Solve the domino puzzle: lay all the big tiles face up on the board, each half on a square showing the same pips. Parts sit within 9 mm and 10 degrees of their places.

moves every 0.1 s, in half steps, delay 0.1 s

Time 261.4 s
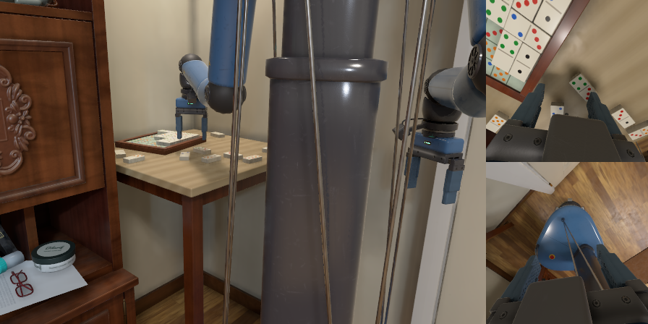C515 R601571443500600500536500407094e581501367 L459565550499600500600501500071e488522477

L603502449500450498500
L603502449500450498500
L603502449500450498500
L601504449500450498500
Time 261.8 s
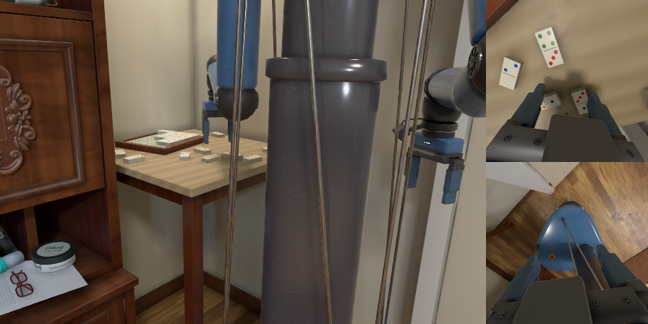C515 R601571443500600500536500407094e581501367 L482565539500600500593500538071e495524461

L593508452498454498500
L576514463498464498500
L556520474500474498500
L531522486500484498500
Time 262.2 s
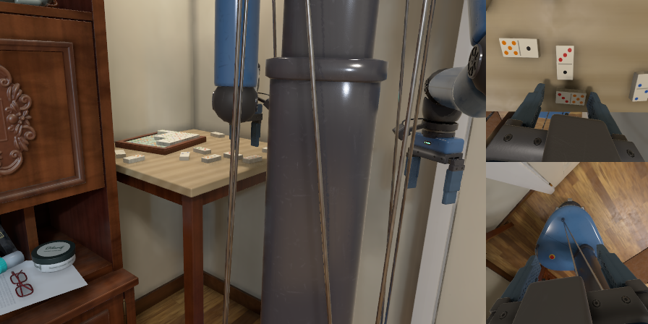C515 R601571443500600500536500407094e580501367 L502567528499600500575501566071e493523450

L512520495
L504514500
L502508500
hold
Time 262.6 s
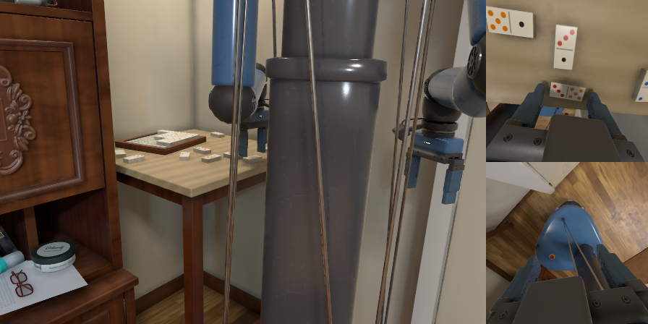C515 R601571443500600500536500407094e580501367 L506571526500600500570500571071e492523448

hold
hold
L500506500
L500512500500500500495
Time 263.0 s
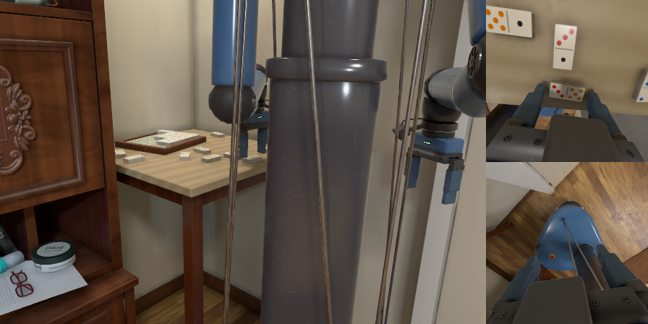C515 R601571443500600500536500407094e580501367 L506572526500600500570500571071e492523448

L500512500
L500506500500500500483
L500502500
hold
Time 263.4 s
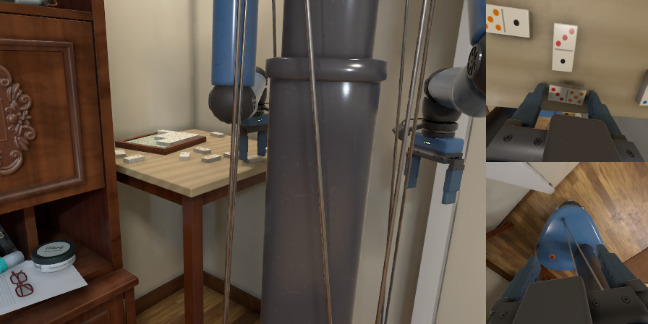C515 R601571443500600500536500407094e580501367 L506574526500600500570500571067e492523448

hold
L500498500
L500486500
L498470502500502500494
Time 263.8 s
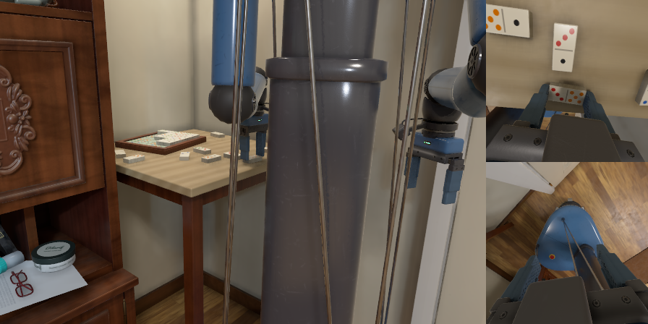C515 R601571443500600500536500407094e580501367 L506573526500600500570500571058e492523448

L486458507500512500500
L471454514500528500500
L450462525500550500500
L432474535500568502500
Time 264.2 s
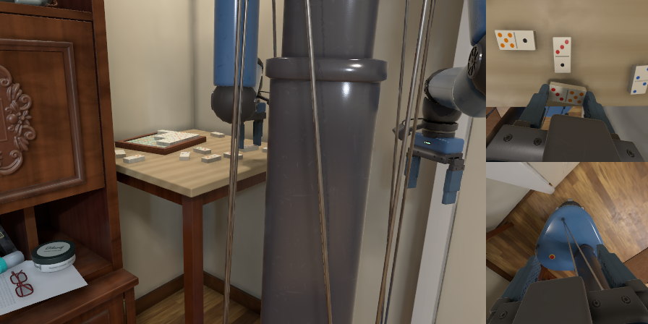C515 R601571443500600500536500407094e580501367 L502564529501600500581499559058e493523450

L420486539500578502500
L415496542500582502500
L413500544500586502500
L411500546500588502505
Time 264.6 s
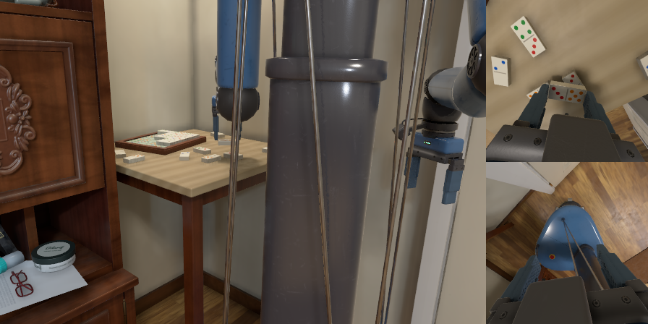C515 R601571443500600500536500407094e580501367 L484562537501600500600500503055e495524459

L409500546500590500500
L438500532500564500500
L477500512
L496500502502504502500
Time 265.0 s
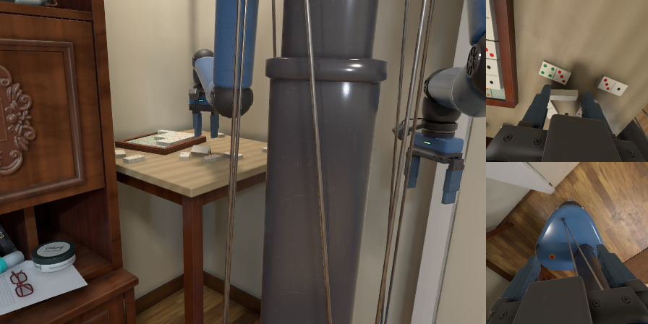C515 R601571443500600500536500407094e580501367 L469562545501600499588499452054e491523471

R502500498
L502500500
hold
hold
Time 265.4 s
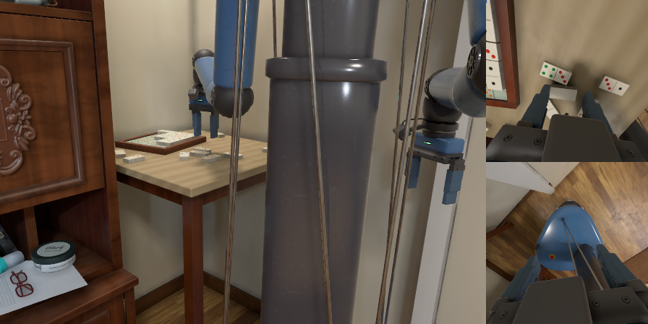C515 R601571443500600500536500407094e580501367 L469562545500600500587500451054e491523471

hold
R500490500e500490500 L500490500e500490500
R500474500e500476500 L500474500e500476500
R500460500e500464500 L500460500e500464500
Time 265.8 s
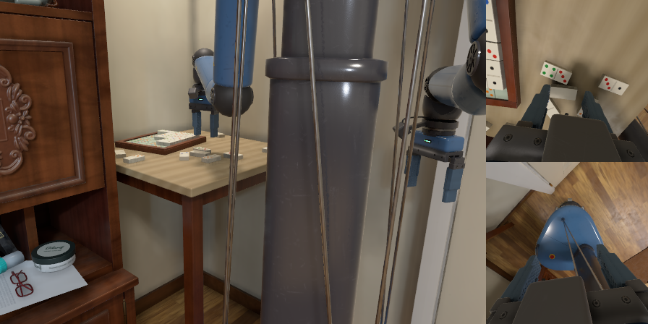C515 R601570443500600500536500407094e580500367 L469560545500600500587500451054e491522471

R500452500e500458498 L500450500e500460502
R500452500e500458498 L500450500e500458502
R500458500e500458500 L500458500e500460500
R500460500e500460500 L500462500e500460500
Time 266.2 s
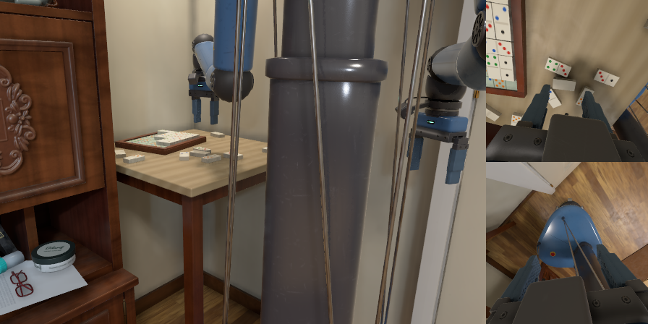C515 R601559443500600500536500407094e580491367 L469550545500600500587500451054e491514472

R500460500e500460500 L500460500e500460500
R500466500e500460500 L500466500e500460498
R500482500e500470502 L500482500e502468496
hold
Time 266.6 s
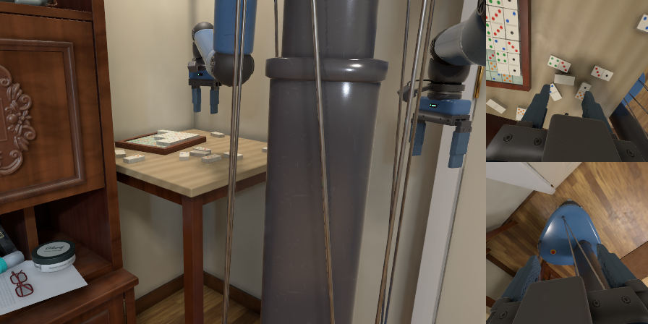C515 R601551443500600500536500407094e580482367 L469542545500600500587500451054e491505472

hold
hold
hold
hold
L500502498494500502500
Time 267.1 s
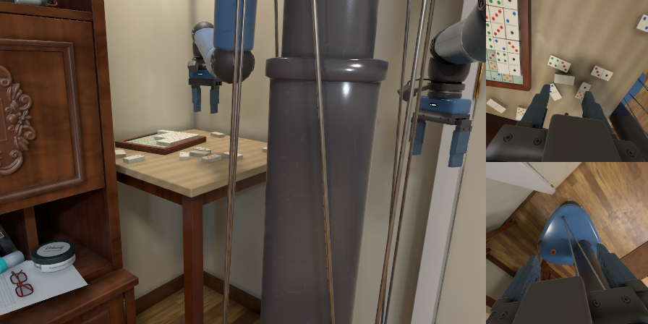C515 R601551443500600500536500407094e580481367 L469542545500600500587500451054e491503471

L498508498488500507518
L498518498479498511500
L498528498471498514500
L496538498465498516500
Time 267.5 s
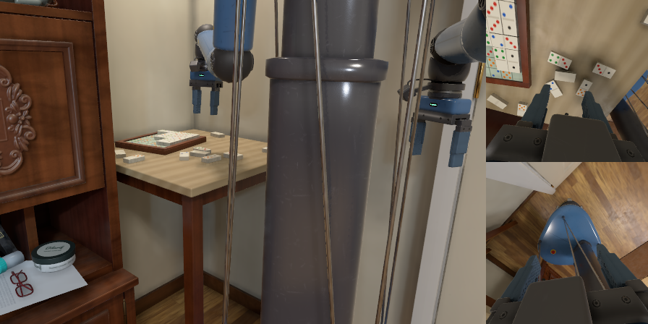C515 R601551443500600500536500407094e580481367 L468544545496599491588500452054e491502475

L496548498463498520500
L496552496461496521500
L496550496461496521500
L496548496463498518500
